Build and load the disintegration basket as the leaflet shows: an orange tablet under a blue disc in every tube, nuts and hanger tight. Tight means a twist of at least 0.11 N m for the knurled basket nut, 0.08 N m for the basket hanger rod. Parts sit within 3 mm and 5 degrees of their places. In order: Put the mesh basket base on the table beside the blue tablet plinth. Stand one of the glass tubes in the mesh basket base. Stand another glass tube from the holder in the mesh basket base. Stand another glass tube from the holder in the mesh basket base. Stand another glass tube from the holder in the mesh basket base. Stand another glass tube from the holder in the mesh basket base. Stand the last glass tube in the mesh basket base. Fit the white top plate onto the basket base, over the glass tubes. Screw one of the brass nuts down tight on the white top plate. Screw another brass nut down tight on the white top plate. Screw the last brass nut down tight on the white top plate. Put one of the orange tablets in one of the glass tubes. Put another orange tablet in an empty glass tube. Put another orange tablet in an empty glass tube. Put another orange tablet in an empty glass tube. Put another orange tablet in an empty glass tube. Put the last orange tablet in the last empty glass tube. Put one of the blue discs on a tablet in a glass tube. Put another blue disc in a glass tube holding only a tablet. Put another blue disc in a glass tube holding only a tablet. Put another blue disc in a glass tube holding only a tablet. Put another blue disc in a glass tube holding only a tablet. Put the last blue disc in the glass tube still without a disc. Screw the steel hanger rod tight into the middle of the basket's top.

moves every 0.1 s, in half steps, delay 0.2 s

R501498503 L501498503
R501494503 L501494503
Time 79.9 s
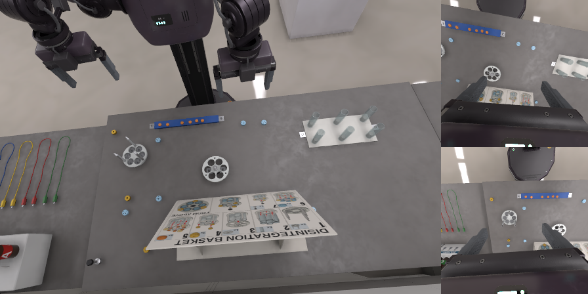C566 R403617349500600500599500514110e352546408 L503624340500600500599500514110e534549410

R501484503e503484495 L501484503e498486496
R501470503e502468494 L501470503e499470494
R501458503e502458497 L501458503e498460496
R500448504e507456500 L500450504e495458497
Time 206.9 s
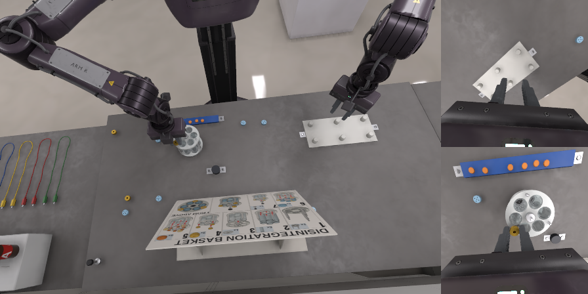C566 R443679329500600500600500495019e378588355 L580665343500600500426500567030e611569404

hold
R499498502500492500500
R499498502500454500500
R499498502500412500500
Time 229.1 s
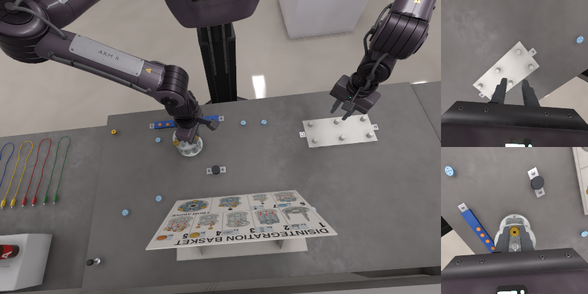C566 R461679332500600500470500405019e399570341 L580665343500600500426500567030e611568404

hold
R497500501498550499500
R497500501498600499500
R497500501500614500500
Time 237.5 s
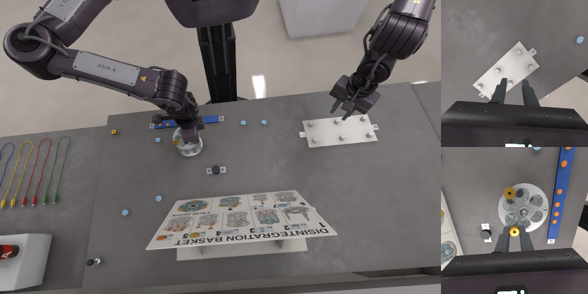C566 R461679332500600500509500600019e393584343 L580666343500600500426500567030e611568404

R498498503501614498500e500500500
R497498501500612500500
R497498501500596500500e503504499
R499498502500574500510
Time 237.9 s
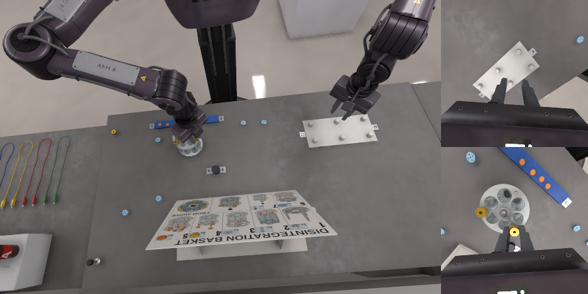C566 R461679332500600500583500556019e393584344 L580665343500600500426500567030e611569404

R499498502500542500506
hold
hold
hold
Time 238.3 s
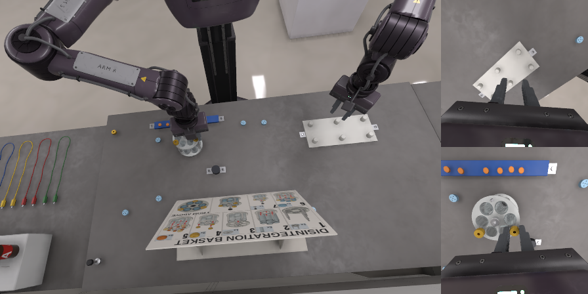C566 R461679332500600500599500513028e393585344 L580666343500600500426500567030e611569404

hold
R496500502500492500500
R496500502500454500500
R499498502500414500500e506482494
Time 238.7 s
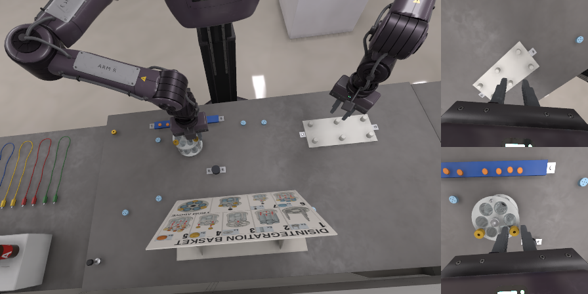C566 R461679332500600500599500514025e393585344 L580666343500600500426500567030e611569404

R501498503500396500500
R499500502500392500500
R499500502500392500500
R497498501500392500500e508482495
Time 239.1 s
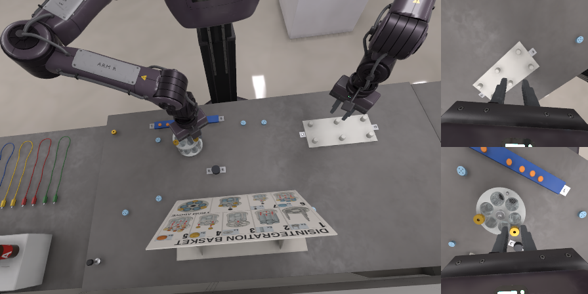C566 R461679333500600500570500572025e394582343 L580666343500600500426500567030e611569404

R496498502500394500500
R499498502500394500500e508478495
R498500503500392500500
R499498502498392499500
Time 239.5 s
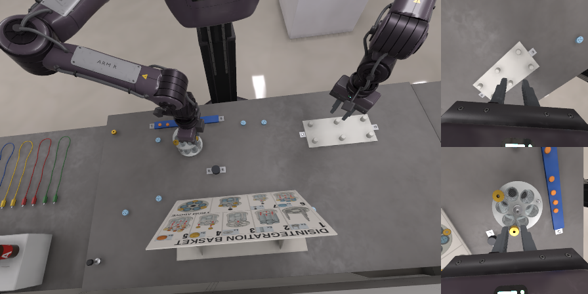C566 R461679332500600500494500600025e395578342 L580666343500600500426500567030e611568404

R499498502500394500500e513478494
R497498501500394500500
R497500501500392500500
R498500503500392500500e515478495
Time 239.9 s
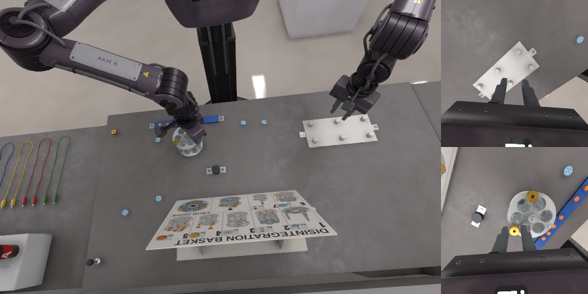C566 R461679332500600500422500563025e397573341 L580665343500600500426500567030e611568404

R499498502498392499500
R499498502498392499500e506490499
R498500503500394500500
R496500502500394500500e506498499
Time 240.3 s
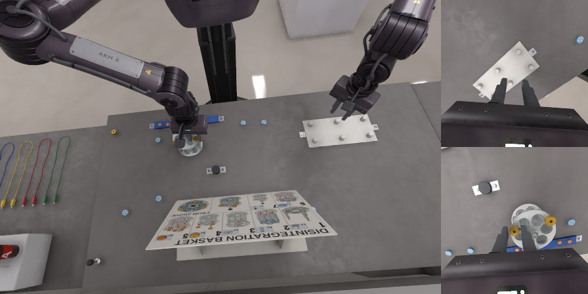C566 R461679332500600500401500485025e399569341 L580666343500600500426500567030e611568404

R499498502500392500500e497506501
R499498502500392500500
R499498502500392500500e498504499
R499498502500392500500
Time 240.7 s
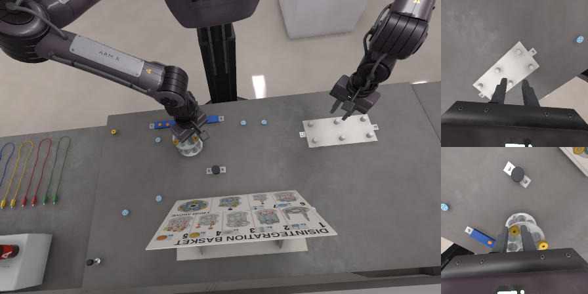C566 R461679332500600500445500417025e400569341 L580666343500600500426500567030e611569404

R496502502500394500500
R497500501500394500500e500502500
R499498502500392500500
R496500502500396500491
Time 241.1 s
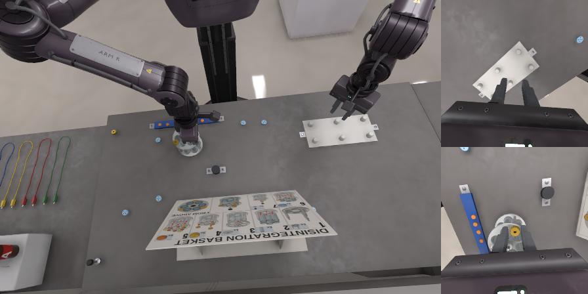C566 R461679332500600500524500403025e400568341 L580666343500600500426500567030e611569404

R499498502500412500500
R499498502500432500500
R496498502500462500500
hold
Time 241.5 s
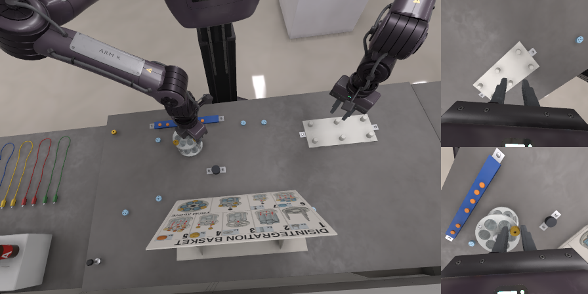C566 R461679332500600500583500444025e402566340 L580665343500600500426500567030e611569404

hold
R499500502500500500500
R499500502500500500495
hold
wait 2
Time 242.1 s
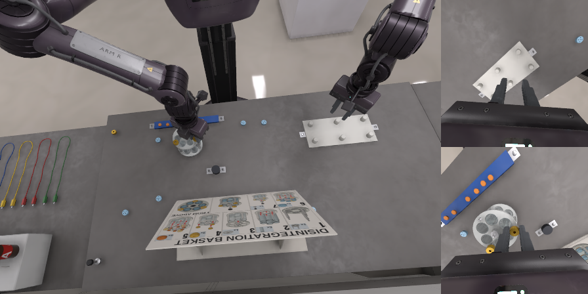C566 R461679332500600500588500453019e402565340 L580665343500600500426500567030e611569404

R499500502500550500500
R499500502500600500500
R497500501501614498500
R496500502499614497500e486520503
R498500503500616500500
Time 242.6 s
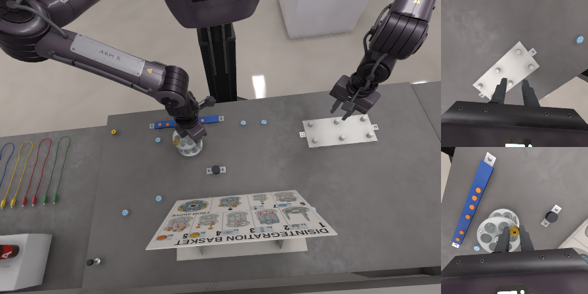C566 R461679332500600500546500411019e399570341 L580666343500600500426500567030e611569404

R498500503500616500500
R499500502500616500500
R499500502500616500500
R498500503500616500500
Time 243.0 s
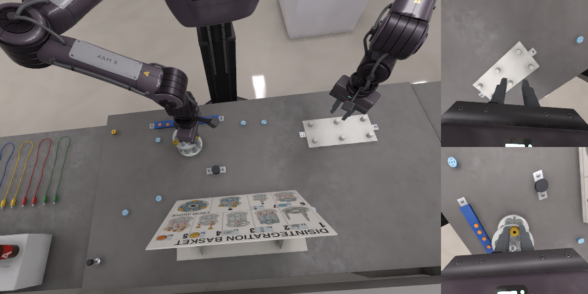C566 R461679332500600500470500405019e397573341 L580666343500600500426500567030e611568404

R498500503500616500500e494518501
R498500503500616500500
R498500503500614500500
R499500502500616500500
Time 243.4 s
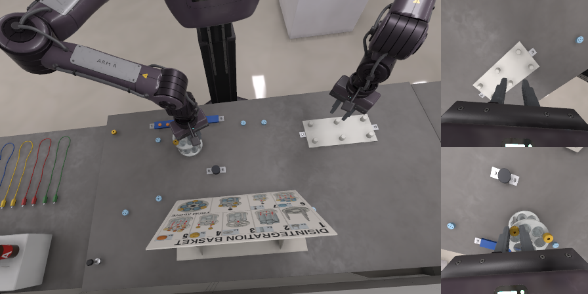C566 R461679332500600500407500464019e395578342 L580666343500600500426500567030e611569404

R499500502500616500500e499518502
R499500502500614500500
R499500502500616500500
R499500502500616500500e500506500
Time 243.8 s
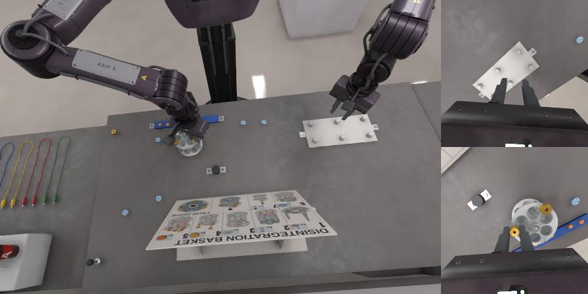C566 R461679332500600500419500559019e393584343 L580665343500600500426500567030e611568404

R499500502500616500500e502490497
R499500502500616500500
R499500502500616500500e501498498
R499500502500616500500e505492496
